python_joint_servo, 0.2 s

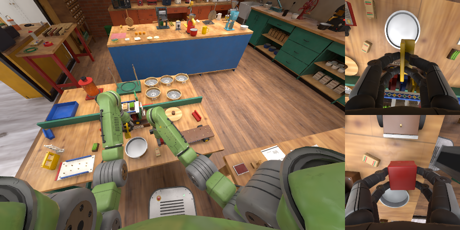R joints -33 -10 63 53 130 134 -31, 440 38 136, 0 0 -100, -97 -25 0, 51, tips 18 -33 146, 18 34 146, -18 33 146, -18 -34 146. L joints 6 -11 68 60 113 157 31, 497 237 205, 1 -1 -100, -25 97 -1, 2, tips 18 9 145, 18 -9 146, -18 -9 146, -18 9 146. Torso joints 832. Base. Camera 106 -11 831, 60 -5 -80, -9 -100 0
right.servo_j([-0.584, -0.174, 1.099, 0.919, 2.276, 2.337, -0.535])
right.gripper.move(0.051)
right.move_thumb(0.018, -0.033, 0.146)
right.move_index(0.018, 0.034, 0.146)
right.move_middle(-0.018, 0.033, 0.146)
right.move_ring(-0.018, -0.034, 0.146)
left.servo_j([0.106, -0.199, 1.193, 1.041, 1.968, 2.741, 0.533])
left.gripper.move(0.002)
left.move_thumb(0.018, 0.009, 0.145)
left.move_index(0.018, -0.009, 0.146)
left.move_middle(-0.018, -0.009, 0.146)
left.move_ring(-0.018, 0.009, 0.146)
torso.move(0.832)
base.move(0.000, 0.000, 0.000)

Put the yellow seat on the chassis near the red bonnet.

right.servo_j([-0.587, -0.161, 1.093, 0.910, 2.274, 2.336, -0.531])
right.gripper.move(0.036)
right.move_thumb(0.018, -0.002, 0.135)
right.move_index(0.018, -0.010, 0.127)
right.move_middle(-0.018, -0.011, 0.127)
right.move_ring(-0.018, 0.010, 0.128)
left.servo_j([0.112, -0.191, 1.185, 1.038, 1.975, 2.738, 0.532])
left.gripper.move(0.000)
left.move_thumb(0.018, -0.019, 0.128)
left.move_index(0.018, 0.030, 0.117)
left.move_middle(-0.018, 0.030, 0.117)
left.move_ring(-0.018, -0.030, 0.118)
base.move(-0.014, -0.025, -0.035)
